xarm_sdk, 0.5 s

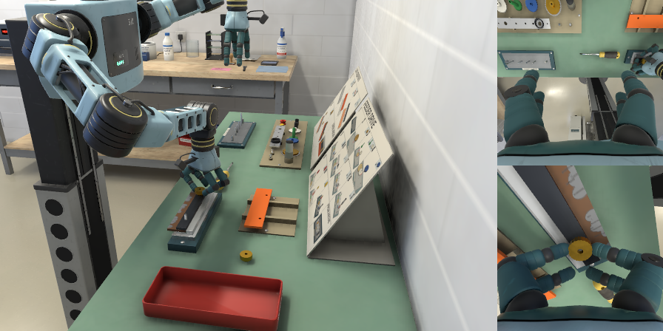R 350 -94 43, 0 0 -100, -87 50 0, 23, tips 19 -19 109, 19 20 109, -19 15 106, -19 -14 107. L 381 200 355, 0 0 -100, 0 -100 0, 112, tips 19 66 131, 19 -66 131, -19 -66 131, -19 66 131. Base. Camera 638 -1050 577, -16 90 -41, 98 18 0
right.set_servo_cartesian([349.8, -94.2, 42.6, -179.8, -0.2, -119.9])
right.set_gripper_position(173)
right.move_thumb(18.6, -19.0, 108.8)
right.move_index(18.6, 20.0, 108.8)
right.move_middle(-18.6, 15.1, 106.5)
right.move_ring(-18.6, -14.5, 106.7)
left.set_servo_cartesian([381.4, 200.0, 354.5, 180.0, 0.1, 0.0])
left.set_gripper_position(850)
left.move_thumb(18.6, 66.1, 131.0)
left.move_index(18.6, -66.1, 131.1)
left.move_middle(-18.6, -66.1, 131.1)
left.move_ring(-18.6, 66.1, 131.0)
base.move(0.0, 0.0, 0.0)

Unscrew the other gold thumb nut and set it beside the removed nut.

right.set_servo_cartesian([327.3, -97.8, 43.5, -180.0, -0.1, -43.6])
right.set_gripper_position(59)
right.move_thumb(18.6, -14.9, 106.8)
right.move_index(18.6, 15.0, 106.1)
right.move_middle(-18.6, 14.0, 106.3)
right.move_ring(-18.6, -13.3, 106.0)
left.set_servo_cartesian([381.1, 200.0, 354.6, 179.9, 0.1, 0.0])
base.move(0.1, 0.0, 0.0)
